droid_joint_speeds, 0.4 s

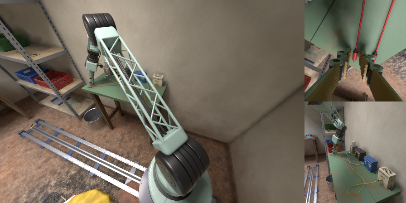R joints 12 58 62 28 53 -81, 1095 -97 30, 24 34 -91, -81 59 0, 24. Torso joints 35. Base. Camera 34 149 628, 47 -53 -70, -75 -66 0

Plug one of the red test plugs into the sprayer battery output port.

[0.00, 0.02, -0.03, -0.02, 0.03, 0.00, 0.87, 0.000, 0.000, 0.000, 0.000]
